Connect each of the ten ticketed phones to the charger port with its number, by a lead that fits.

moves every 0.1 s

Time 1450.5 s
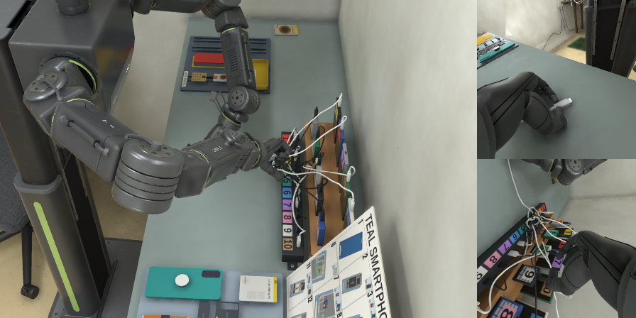C544 R529729476567574491513500599009t514524590i515555591m505536563r492534556l482533550e468654402 L477775534464591519543499590002t515472590i515453591m506463556r492465550l482466545e489693604

R501494497499501496500 L499498499t501493497i501505497
R503488494499501491500 L500495498500499500500t501489495i502509495m500500499r500499499
R506482490498502486500 L502490495499498500500t501487493i502511493m500500498l500499499
R509478488497503482500 L504484493499496500500t501491496i501508496r500499498l500499498
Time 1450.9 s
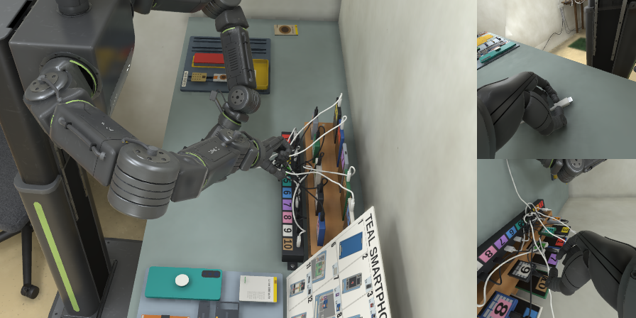C544 R530725474572569489515500599009t514524590i515555591m505536563r492534556l482533550e465656400 L478774533464591518542499591001t515472590i517453592m506463556r492465549l482466545e489692604

R513477487496503480500 L507478489498495498500t501495498i500505497m500500498
R519478487496503478500 L509473484498493496500m500499498r500499498e505484502
R527483488496503477500 L513468477497490492500l500500499e507479501
R534488489496503477500 L516465470496487487500
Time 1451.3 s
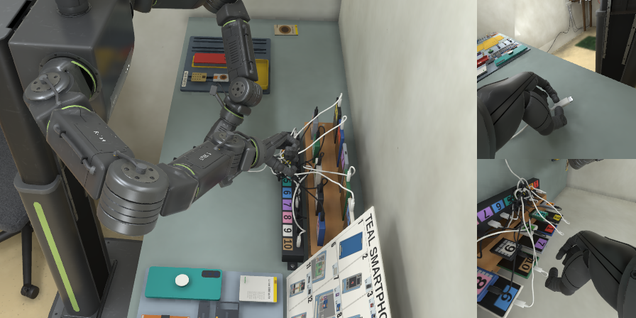C544 R537718470585550484518501598009t514524590i515555591m505536563r492534556l482533550e462661396 L481766528466593514536499593002t515472590i517453592m506462553r492464547l482465543e490688605

R542494491495503477500 L518464466495485484500
R546498493495502478500e514528510 L518463464495485482500
R548500494495502478500e517529514 L519464467495486481500
R544501495496501480500e517528516 L520465470495488479500t501493497i500507496
